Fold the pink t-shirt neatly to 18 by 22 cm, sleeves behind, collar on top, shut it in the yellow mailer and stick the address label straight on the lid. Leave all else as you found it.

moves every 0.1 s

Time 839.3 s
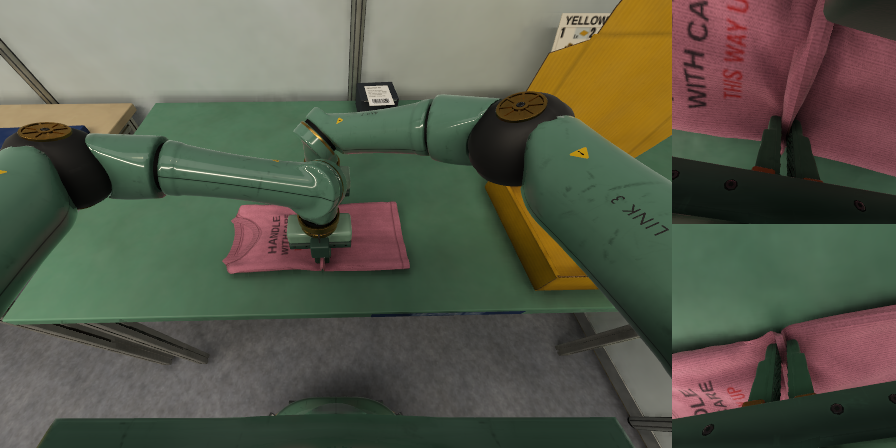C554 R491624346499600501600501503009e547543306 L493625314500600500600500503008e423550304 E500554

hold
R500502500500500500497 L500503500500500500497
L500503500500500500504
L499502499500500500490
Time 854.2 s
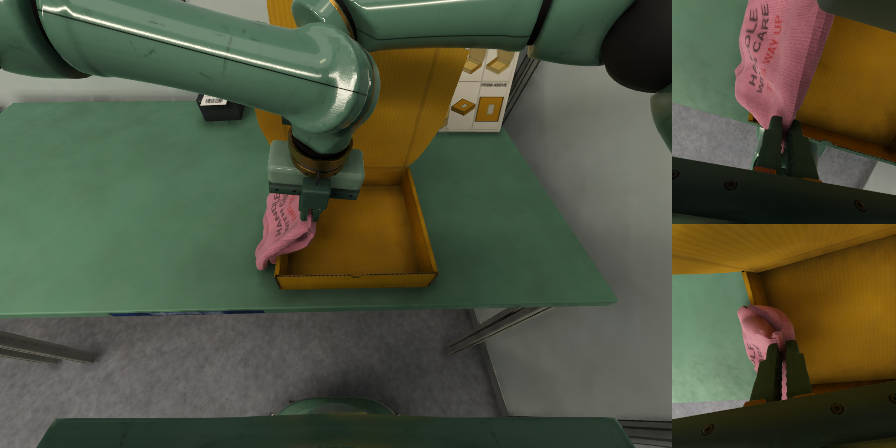C554 R489580343482598510598518502007e562516305 L489584312482598510598518502007e427514303 E500554

R510512499500500506500 L509512499500501505500
R510512499500500505500 L509511499500501505500
R510512499500500505500 L510511499500500505500
R510511500500500504500 L510511500501500505500
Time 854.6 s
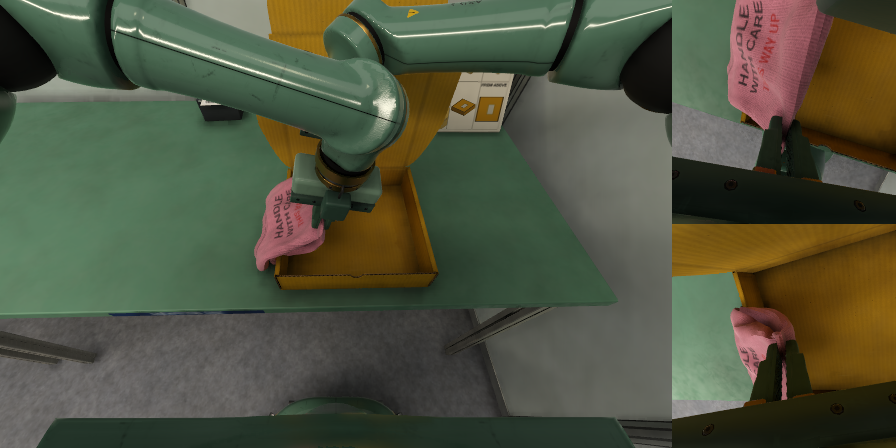C554 R493586343475596510597525502007e570521305 L494589312475596510597525502006e436516304 E500554

R511512500500500504500 L511510500501500504500
R511511500500500504500 L511510500501500504500
R511511500500500504500 L511510500500500504500
R511511500501500504500 L511510500500501504500
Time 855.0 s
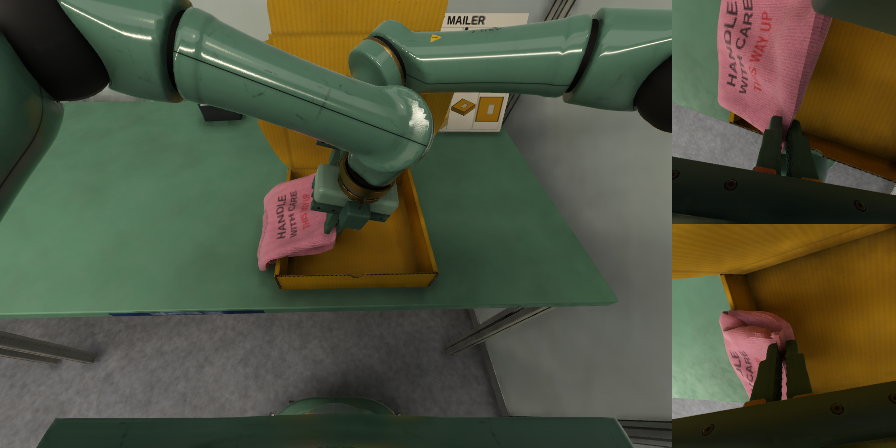C554 R498591344469595511595531502007e577525305 L498594312469595510595531502006e445518304 E500554

R512511500501500504500 L511511500501501504500e518509500
R512511499500500504500 L511510500501500504500e520509499
R512511499500500504500 L511510500501500504500e521508498
R511511499501500504500 L511510500501500504500e519509498
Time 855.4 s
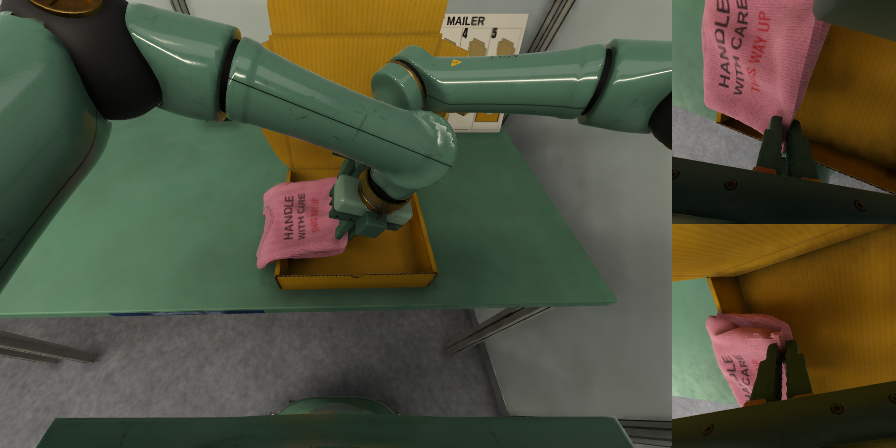C554 R503596344464593511593536502007e584530303 L503599312464592512593536502006e454522304 E500554

R512511500 L512510500
R512511500500501502500 L513510500500500501500
R512510501 L512510500500501501500
R513511500501500501500 L512509500501501501500
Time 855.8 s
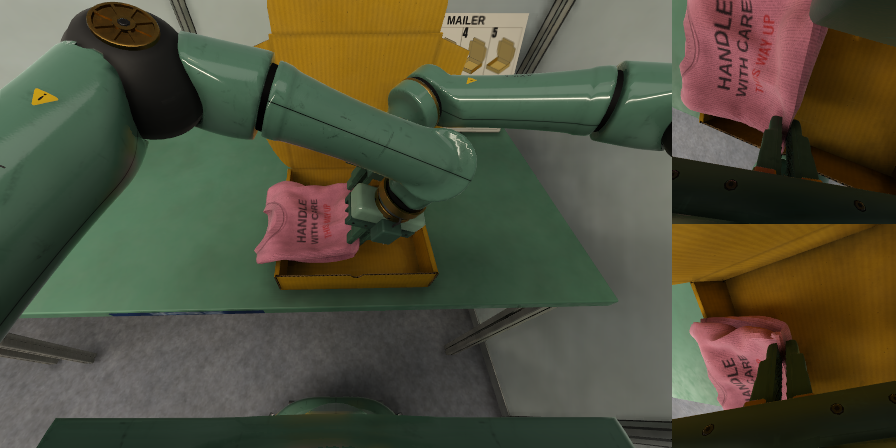C554 R508600344461592512592539502007e590534301 L508603312462592512592538502006e461526303 E500554

R513511500501500501500 L513509500
R512510500 L513510500501500501500
R512510500500500501500 L512510500
R512511500 L513510500501500501500
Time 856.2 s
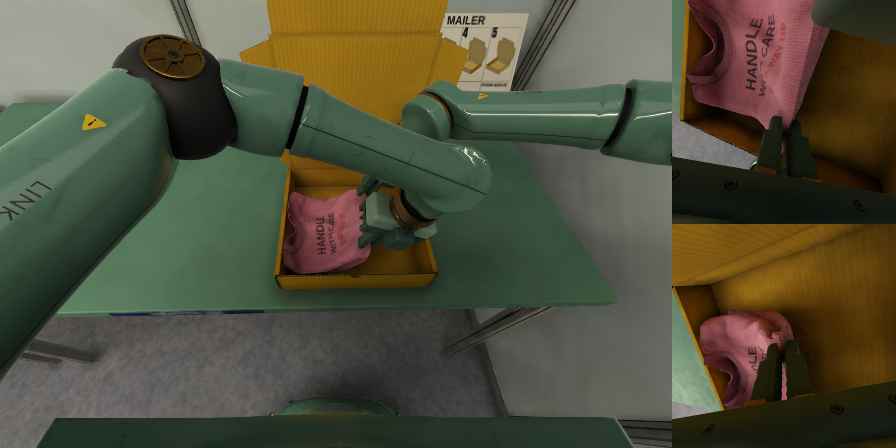C554 R513605345460591513592540502007e594537300 L514607313461591513592540502006e467530301 E500554

R513511500501500500500 L513509501
R514510501501500499500 L513509501500501499500
R513510501500500497500 L514509501500501497500
R514511501500500496500 L514510501501500496500e505517498
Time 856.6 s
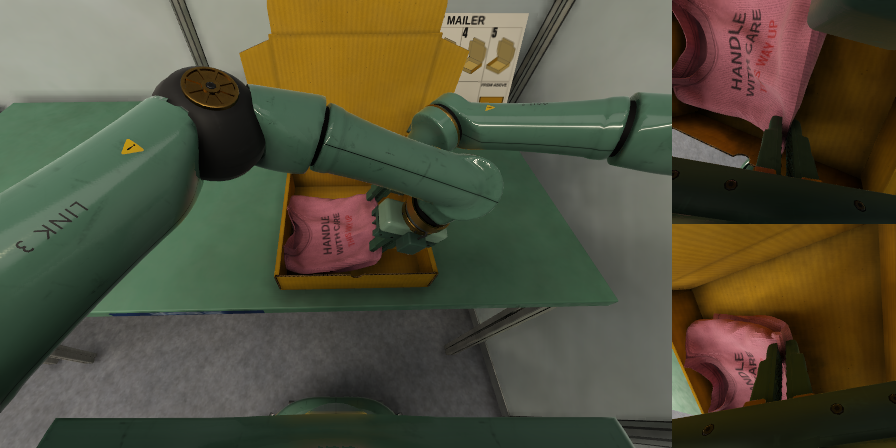C554 R519610345463592513593537502007e597539298 L520611313463592513593538502006e472534299 E500554

R514511500500500496500 L514510501501500496500e503521499
R514510500500500496500 L514510500500500496500e504518498
R514511501500500496500 L514510500500500495500e505513498
R513511501500500495500 L514510501501500495500e505511497
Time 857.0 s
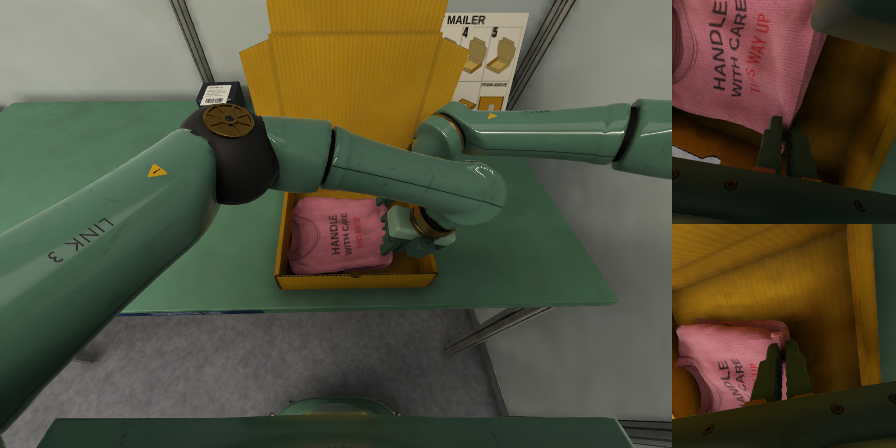C554 R525615346468594513595532502007e598539297 L526616314468594513595532502006e474541298 E500554

R513512500500500494500 L514510500501500495500
R513511500501500494500 L513510500500500494500
R510508500500500496500 L510508500500500495500
R507506500500500497500 L507506500500500497500
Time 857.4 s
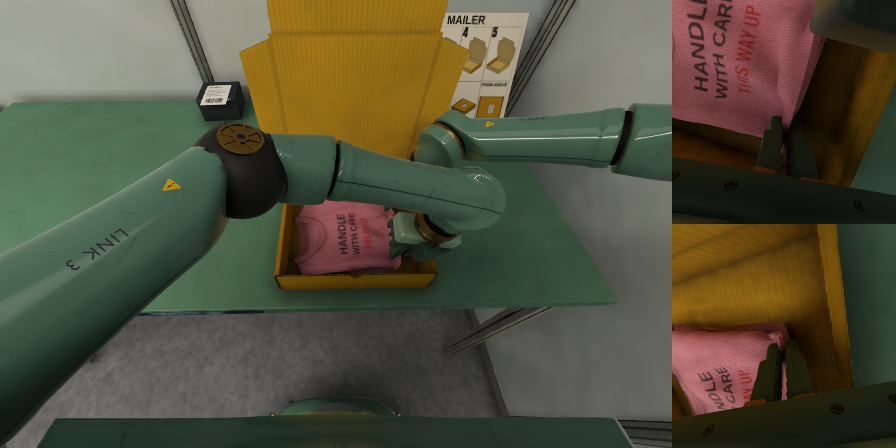C554 R530619346475596513597525502007e598540298 L531620314475596513597525502006e475546297 E500554

R504503499 L504503500501500498500
hold
hold
hold
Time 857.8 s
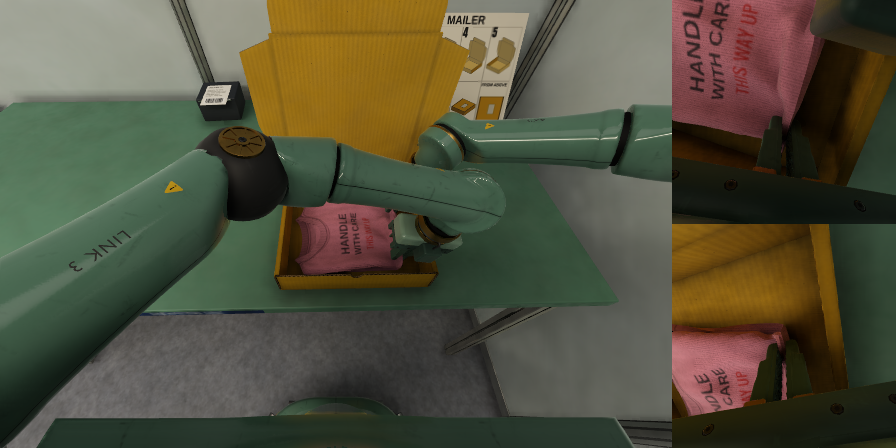C554 R530620346476596513597524502007e598540298 L531620314476596514597524502006e476546297 E500554

R500501500500500499517 L501501499500500499517
R500501500500500498519 L501501499500500498519
R501500499500500497500 L501500499500500498500
R502497499500500496500 L501498500500500497500
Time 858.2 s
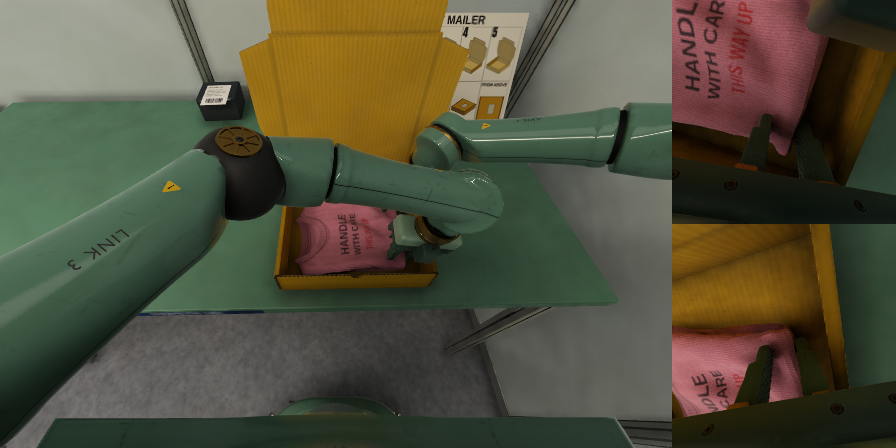C554 R531620346479597513598521502026e597539298 L532620314478597514598522502025e475547297 E500554

R505490499500500492500 L505490500500500492500
R507482500500500488500 L508481500500500487500
R506474500501500488500 L506474499500500487500
R503470499500500491503 L503471499500500491503
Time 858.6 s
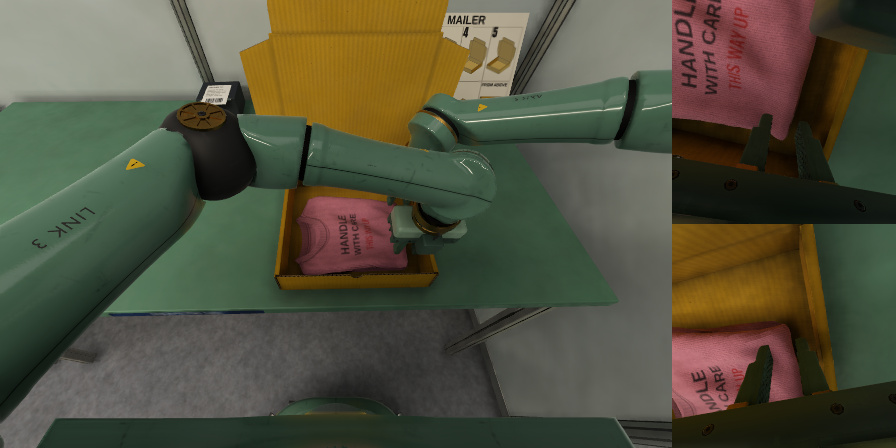C554 R533612346493599514600506502026e594532300 L534612314494599514600506502025e468543301 E500554

R501467498500500493500 L501467498500500494500
R500467498500500494500e492472499 L498467498500501495500
R500475498499497496500 L488475497500503497500
R500485497499494498500 L477485496499505500500
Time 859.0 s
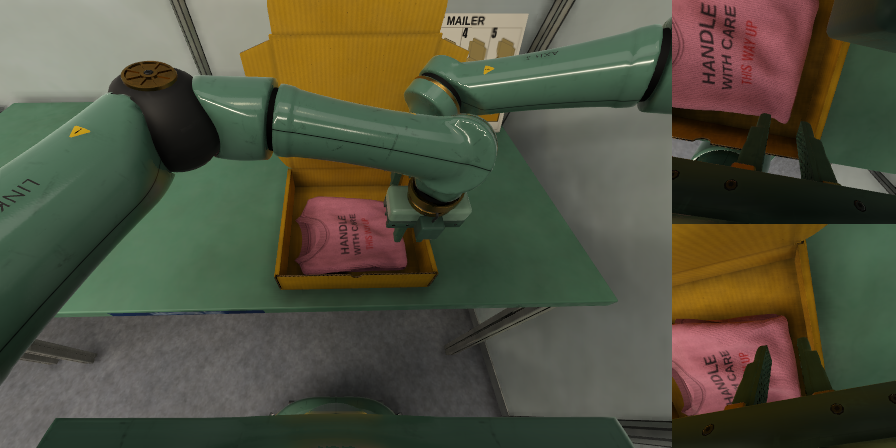C554 R534601345500599514600499505029e591522300 L531601313500599514600500499028e460536304 E500554

R502488497498490499500 L466489496498508501500
R503487496498487499496 L457487496498510502496
R502486496498486498500 L452487496497512502500
R502487496498486498500 L452488497497512502500e452497502
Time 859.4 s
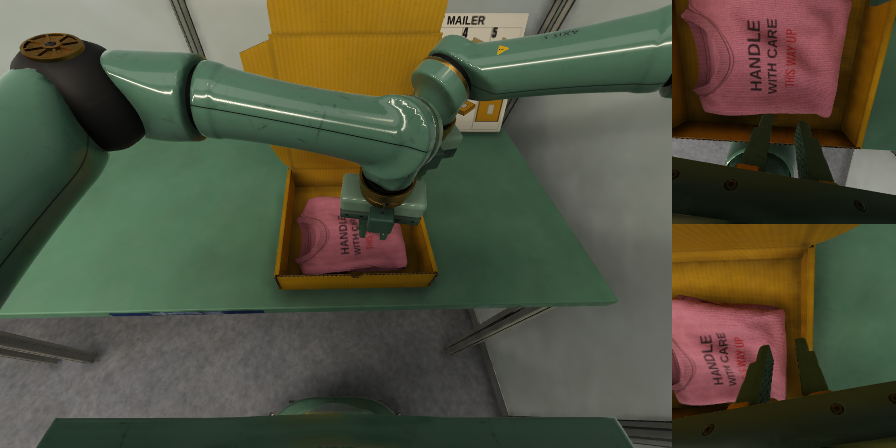C554 R534595344500599511597498524025e592518298 L513596312501599511599501484024e443532307 E500554

R503489496498486498500 L453490498497512502500
R504491496498486499500 L453491499497513502500
R504492495497485499500 L454492501497515502500
R504492495497483499497 L454493502497517502497
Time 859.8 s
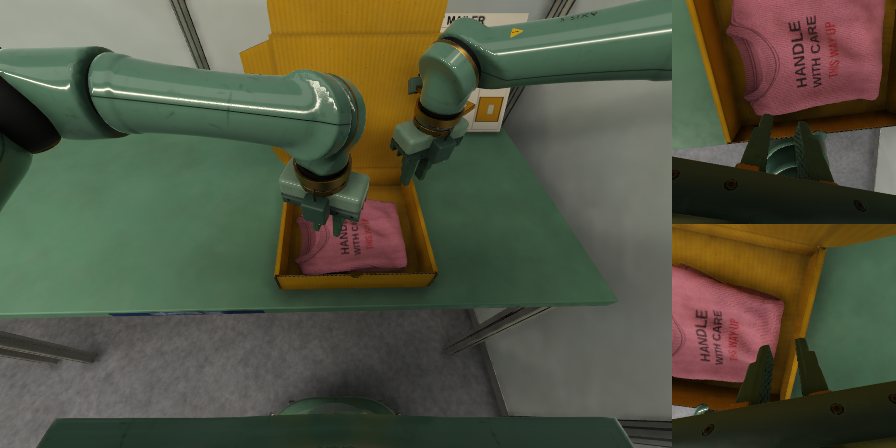C554 R536592342500600507589497545024e593516297 L494592312501600508593502464024e423532305 E500554

R503492496498483499500 L454494505497518502500
R503493496498483499500 L454495507497518502500e458508486
R504494496497483499500 L454495509498517501500e459510483
R504495496497483499500 L455496511498517501500e463508482
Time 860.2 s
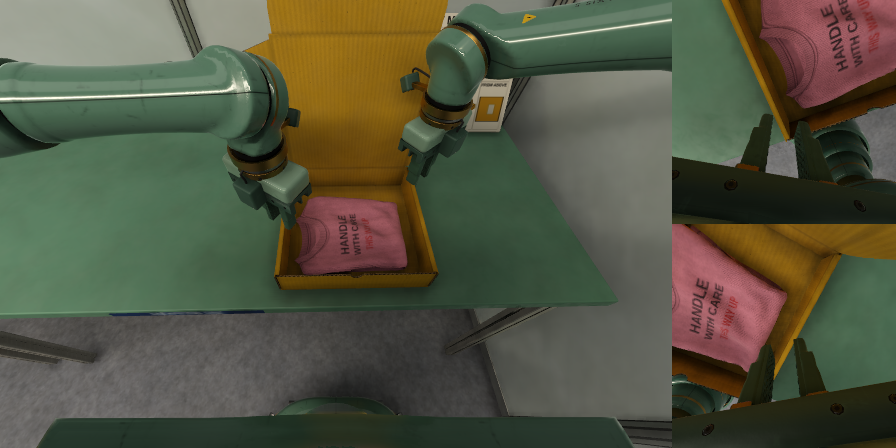C554 R538589340499600503575498566022e594514296 L475589315502600504581501442022e405534299 E500554

R504496496498483499500 L455496513497517502500e467507482
R504497496498484499500 L457498513497517502500
R503498497498487500500 L466499511498514501500
R502499497498491500500 L476499508499509501500
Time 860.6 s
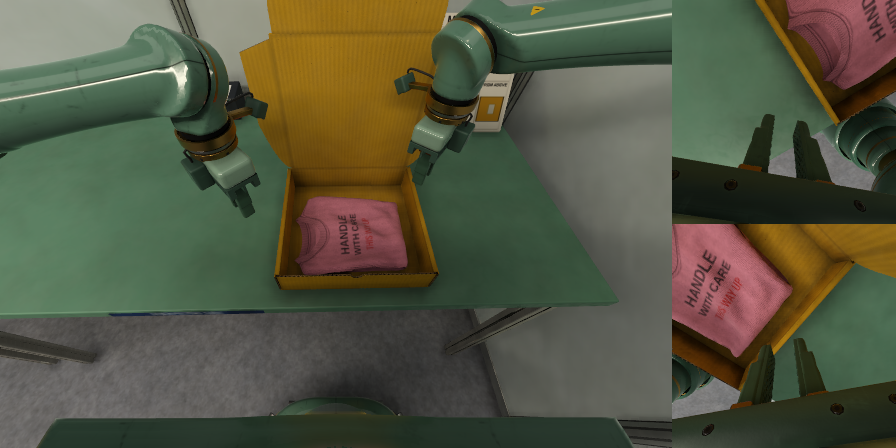C554 R539588339500600501559500581022e595513295 L459588320501600501566500425021e392537291 E500554

R501499498499495500500 L488500504499505501500
hold
hold
L500499500
hold
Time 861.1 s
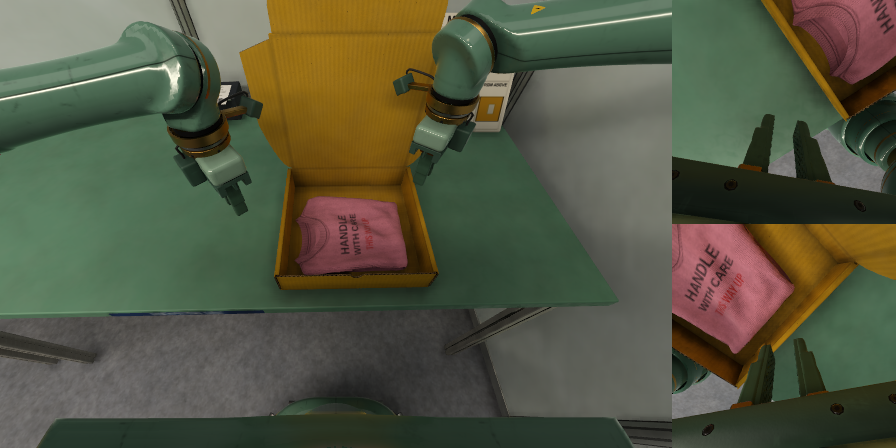C554 R539587339500600500557500582022e594513295 L457588321500600500564500423021e391537290 E500554

hold
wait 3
R498500499501496499500 L503500499501499500497
R496500500501492499500 L506501498502499499496
R493501500501487499500 L508502496502499498500
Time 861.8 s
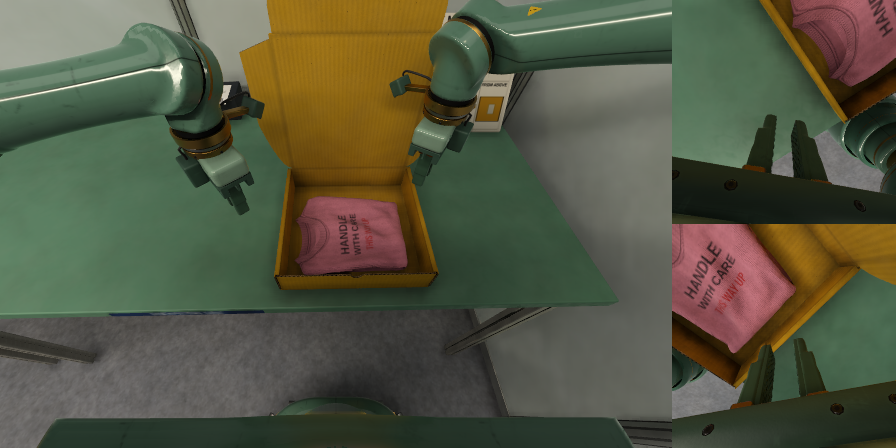C554 R538588339501600501552499585022e593513296 L458588321501600501565500424017e391538291 E500554

R490501500502484499503 L509502495502499497500
R489502500502483499500 L510502496503499497500
R489502501502483499504 L510503496503499497497
R489502501502483499500 L510504495503499497500
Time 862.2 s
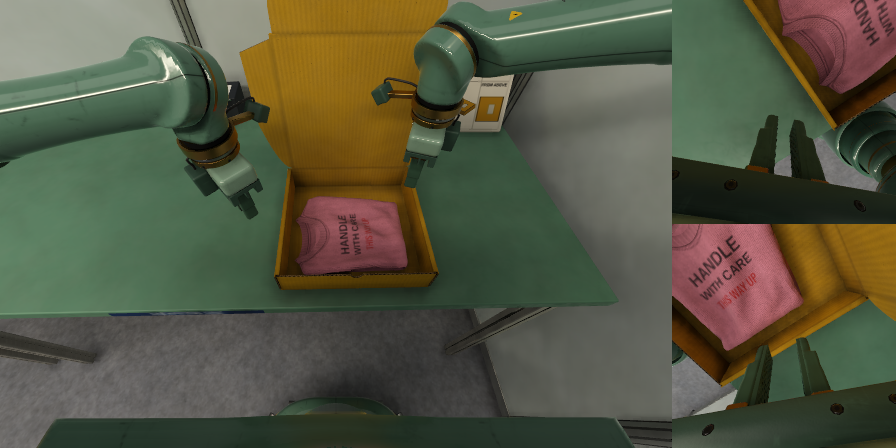C554 R534589339502600504530496595027e590513297 L462590319505600505566501425014e392539291 E500554

R489502501502483500500 L510503495502500497500
R489502501502483500500 L509503496502499497500
R490503501502482499504 L510504496503499497496
R489503501502482499500 L509504495503499497500
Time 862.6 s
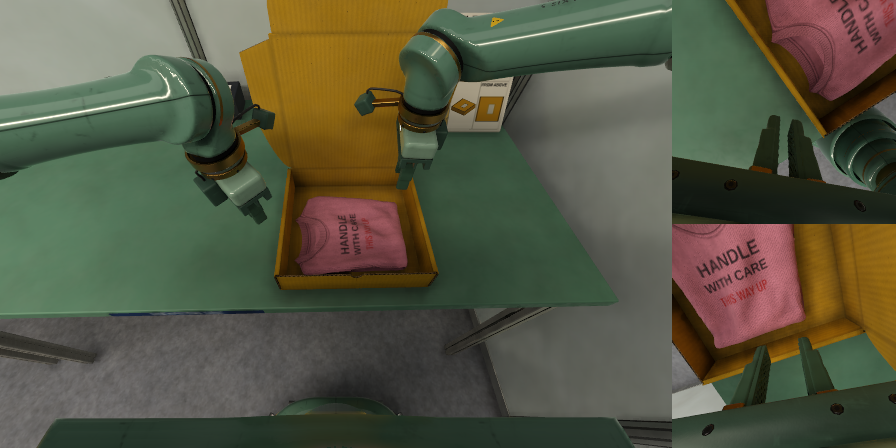C554 R529590340501600507504493600031e587513299 L466591318509599509567500426010e392541291 E500554

R488503501502483499500 L509503495503499497500
R489503502502483499500 L509503496503499497500
R489504502501483499503 L509504496503499497500
R488504502501483499500 L509505496
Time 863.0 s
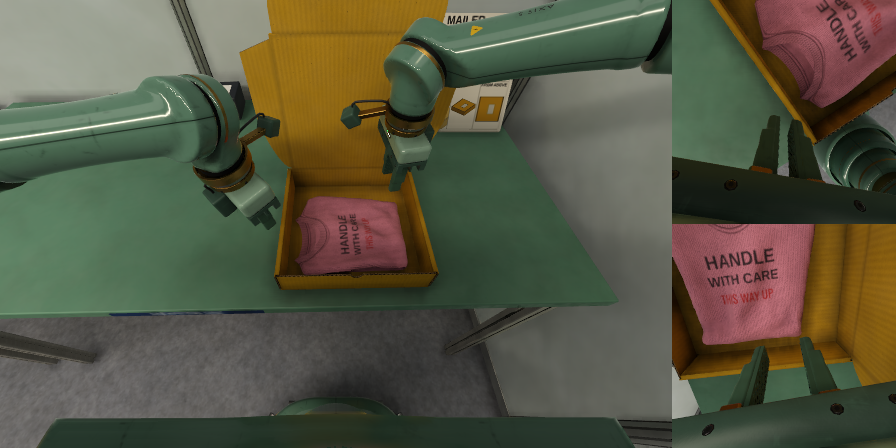C554 R525592341501600509479491597034e583514300 L470593316513598513568501427010e392544291 E500554

R488504502502483499500 L508504496502500497503
R489503502503483498500 L508504495503499497500
R489503502503483497503 L507504495504499497494
R488503504502483497500 L507504495503500497500
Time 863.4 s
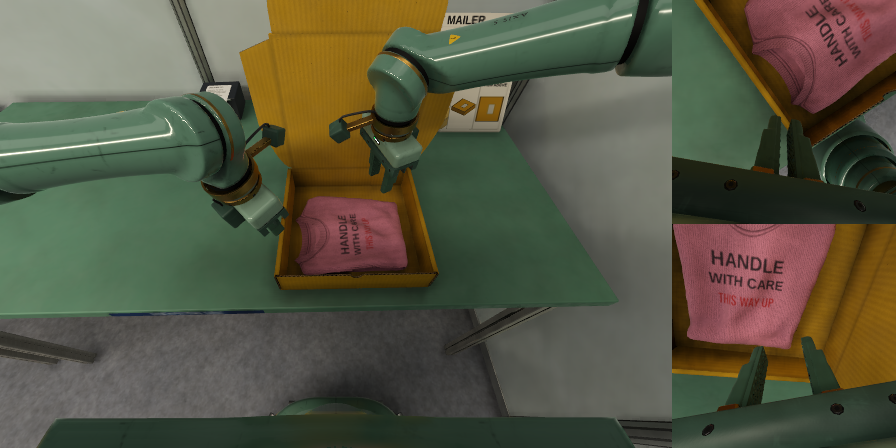C554 R520593342501599512455489588037e579514302 L474595314517597517569501427005e393546291 E500554

R488504505502483497500 L507503495503500496500
R487504506502483497500 L507503495503499496500
R487505505503483497503 L507503495503499497500
R487505506503483497500 L507504495503500497500
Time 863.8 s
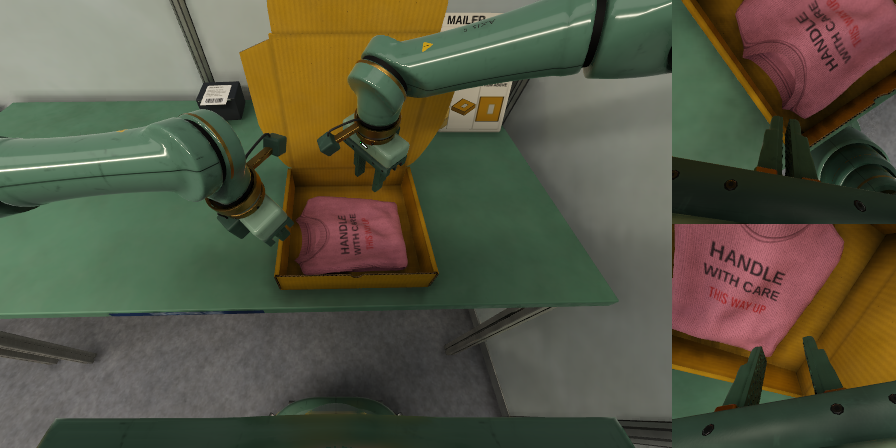C554 R514595344502599516433490574040e573515303 L477597312521595521570500428005e393549291 E500554

R488505507502483497500 L507504494503500497504
R488505509502484497500 L506504495503499496504
R487506509503483497503 L507505495503499496500
R487507509503483497500 L507506496503500497500
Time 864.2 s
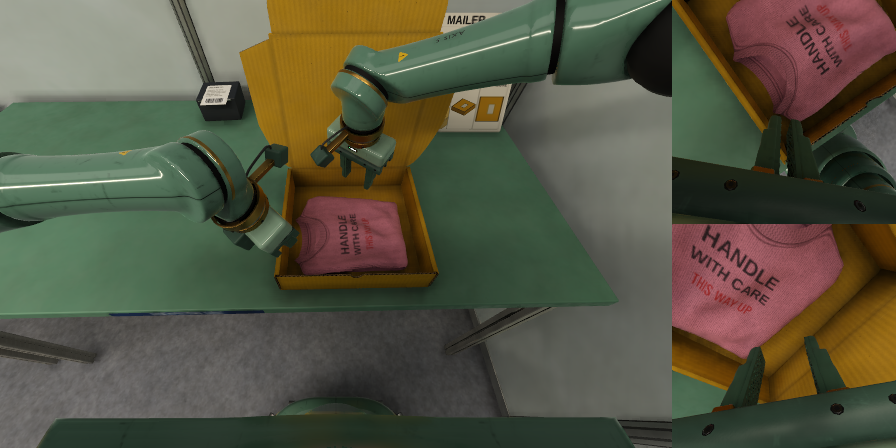C554 R509598348502598520417491554043e567517305 L480599310526593526570500429008e393553290 E500554

R487508509503483497500 L507507496503500497492
R488509510502483497500 L507507497504499497500
R488510511502483497503 L507508497504499497500
R489511511503483497500 L507509498503500497500
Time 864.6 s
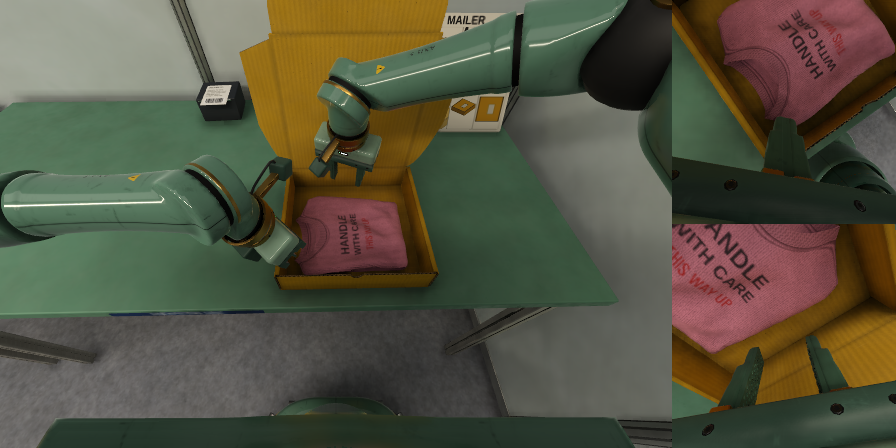C554 R503602352501597523405494531046e561521306 L483602309530590531571501429000e394557289 E500554

R490513512503483497500 L508512498503500497500
R490519513502484497500 L509519501502500497500
R490525514501485497500 L509526504501500498500
R493525513501488497500 L507528506
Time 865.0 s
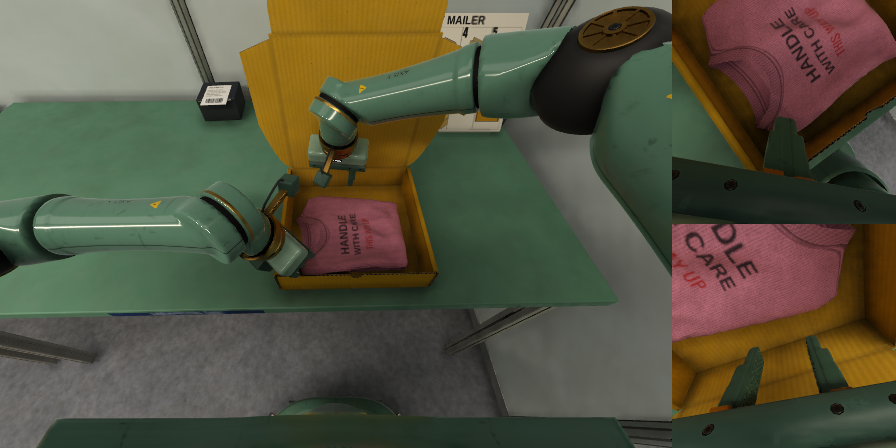C554 R499610358500597525400498508046e554528307 L486610310533588533571500429000e395564288 E500554

R496521509501491498500 L505524505
R498511504 L503513502
R499504501 L501504500
hold
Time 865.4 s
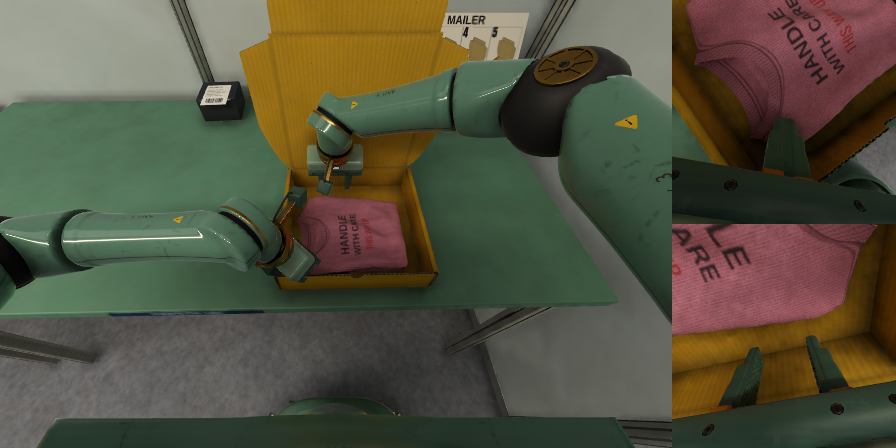C554 R497616361500597526400500499046e551534307 L488616311533588533571500429000e397568287 E500554

hold
hold
R501501500 L500501499
R500503500 L500503499
R500504499 L500504500
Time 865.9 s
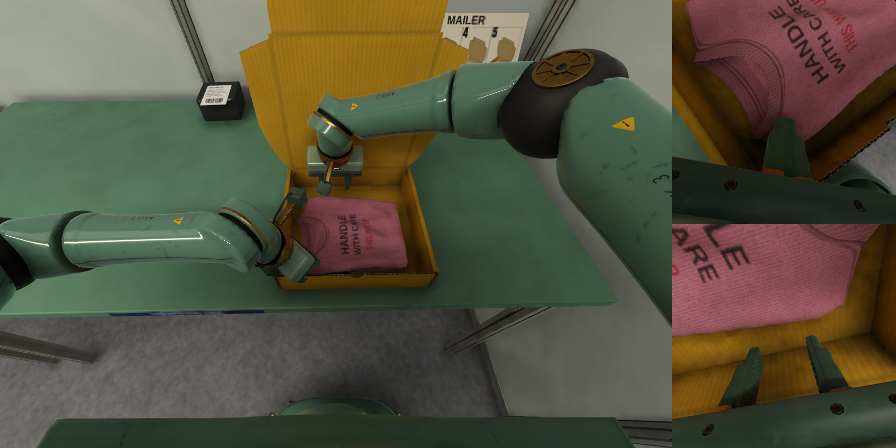C554 R498617361500597526400500500046e551534307 L488617311533588533571500429000e397569286 E500554

R500505499 L500504500
R500505499 L500505499
R500505499 L500505499
R500505499 L500505500
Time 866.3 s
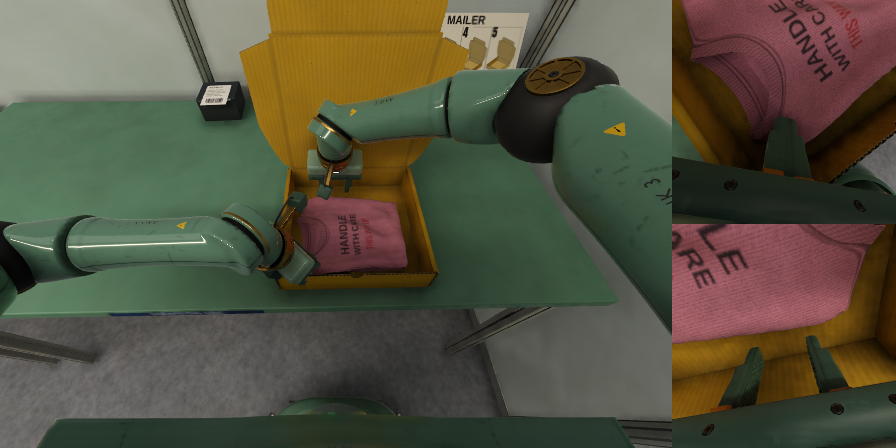C554 R497619361500597526400500500046e551536307 L488619311533588533571500429000e397570286 E500554

R500505499 L500504500
R500505499 L500504499
R500505500 L500505499
R500505500 L500504500
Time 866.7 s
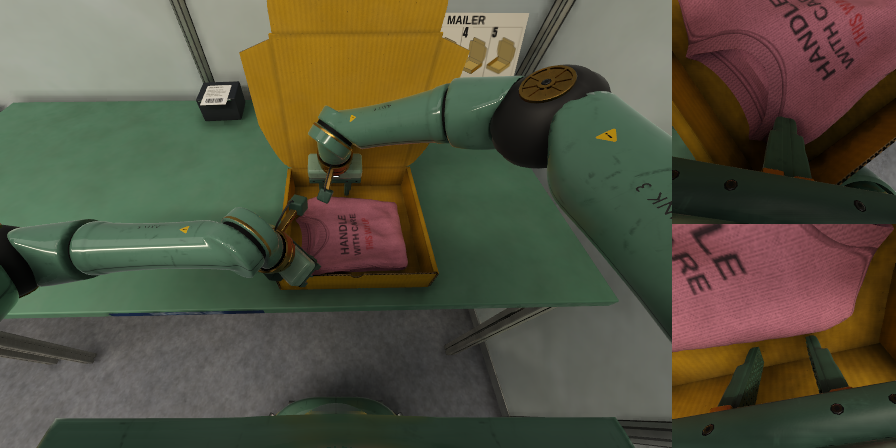C554 R497622361500597526400500500046e550537307 L488622311533588533571500429000e397571285 E500554

R500504499 L500503500
hold
hold
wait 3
R501499500
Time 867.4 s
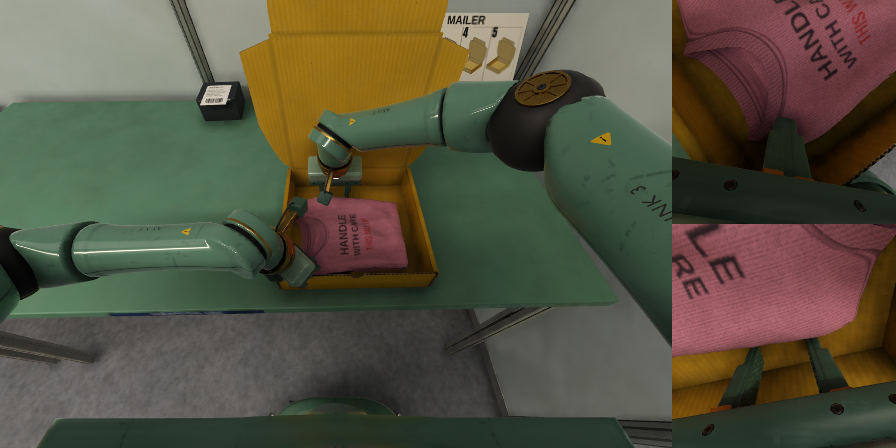C554 R497623360500597526400500500046e550538307 L488622311533588533571500429000e397572285 E500554

hold
R500499500
hold
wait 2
R500500497
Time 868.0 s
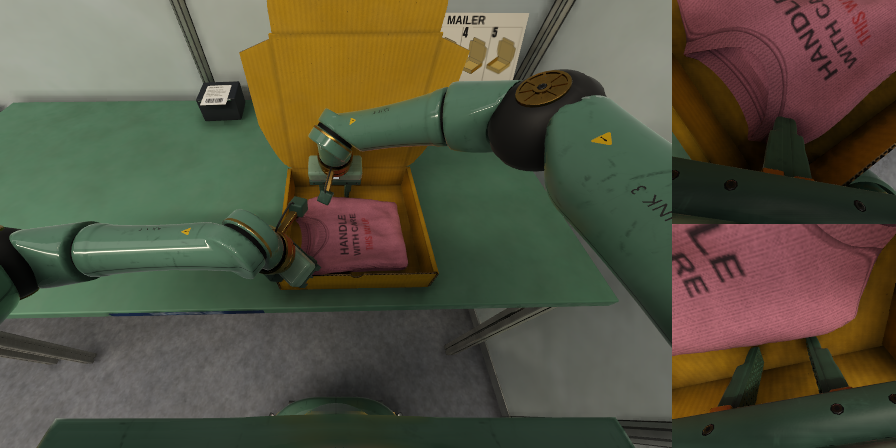C554 R497623360500597526400500500046e550538307 L488622311533588533571500429000e397572285 E500554

R500500494 L500501499
R500499493
R500499493 L500501500
R500499493
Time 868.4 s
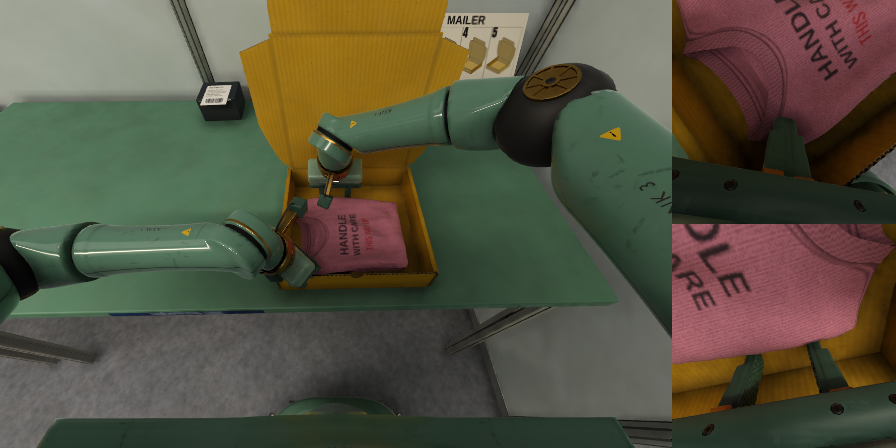C554 R498623358500596526400500500046e551537307 L488623311533588533571500429000e397572285 E500554

R500499492
R501498493
R501498493
R501497494
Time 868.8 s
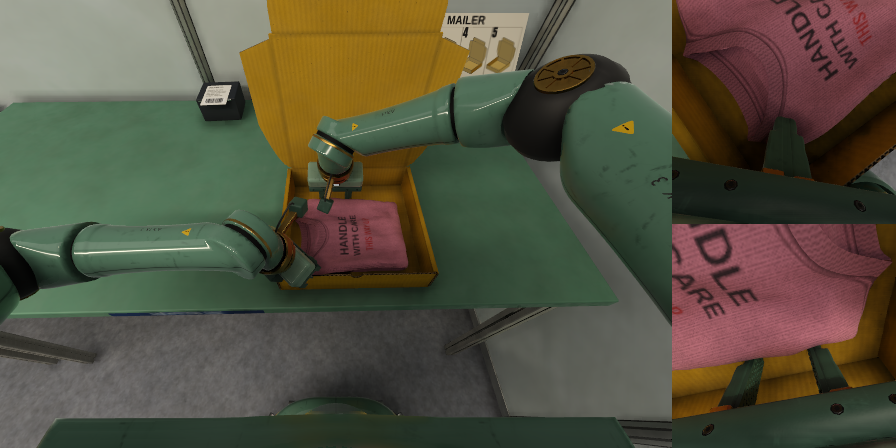C554 R498622355500596526400500500046e553535307 L488623311534588533571500429000e397572285 E500554

R500497493
R500498493
R500498493
R501498493
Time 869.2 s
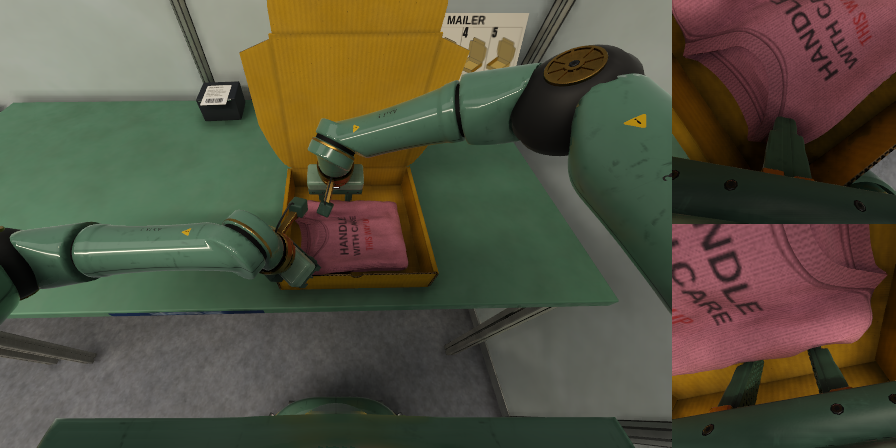C554 R498621352500596526400500500046e554533307 L488623311534588533571500429000e397572285 E500554

R501498493
R501499493
R500499493
R500499492
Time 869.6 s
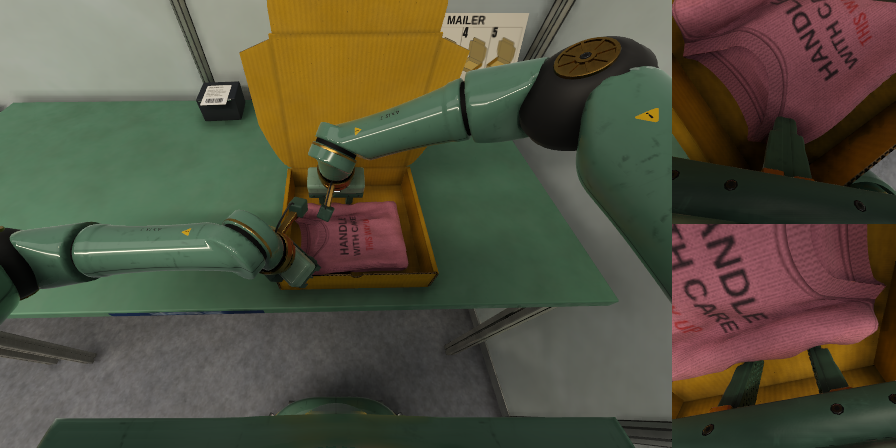C554 R498621349500596526400500500046e555532307 L488623311534588533571500429000e397572285 E500554

R501499493
R501499493
R500499493
R500500495
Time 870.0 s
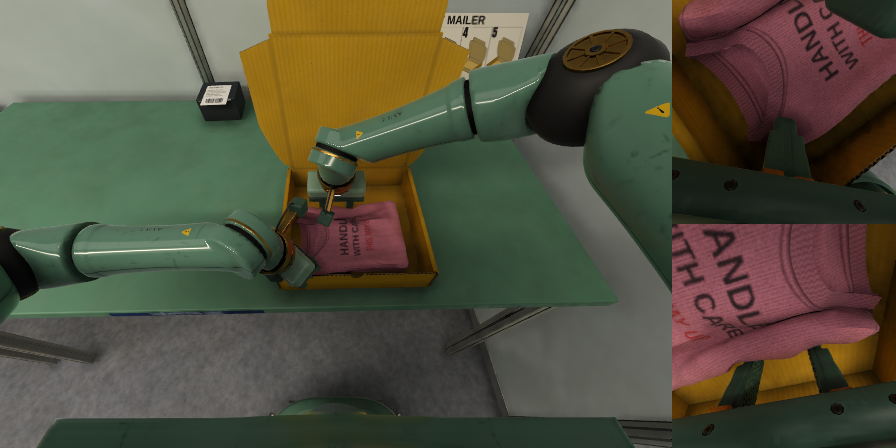C554 R498621347500596527400500500046e556531307 L488623311534588533571500429000e397572285 E500554

R500500498
hold
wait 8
R500499503
R500497506
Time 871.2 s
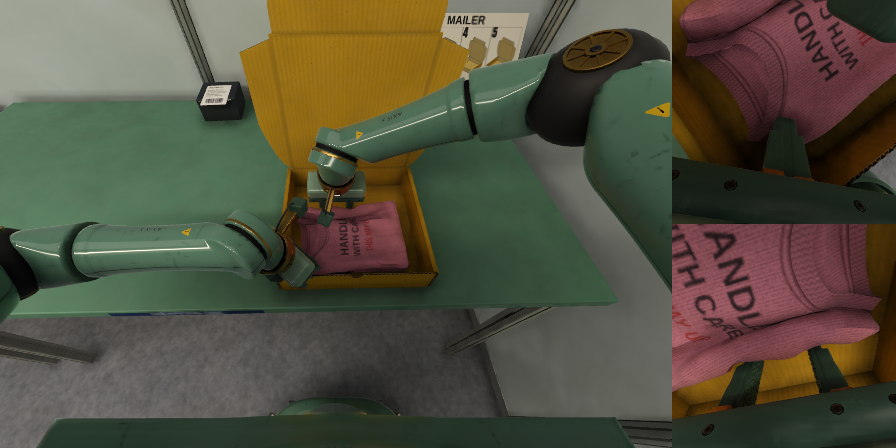C554 R498621347500596526400500500046e556531307 L488623311534588533571500429000e397572285 E500554

R499496510
R499494512
R500493512
R501492512
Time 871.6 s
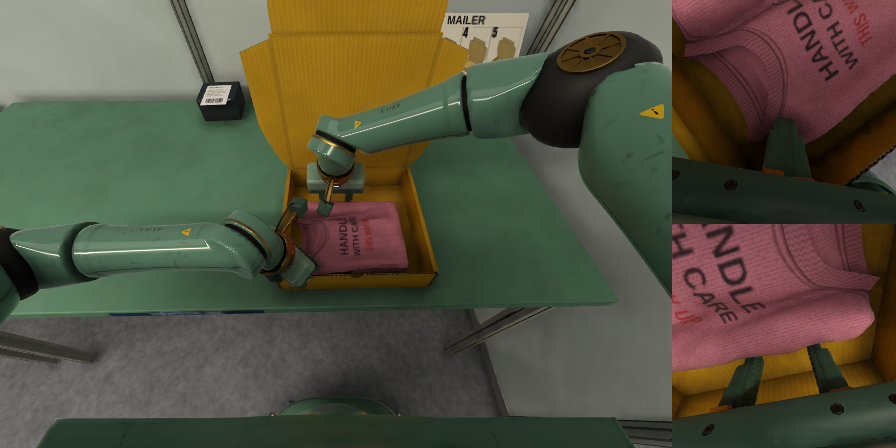C554 R498618351500597526400500500046e555531307 L488623311534588533571500429000e397572285 E500554

R500491512
R500491511
R500490511
R500489510
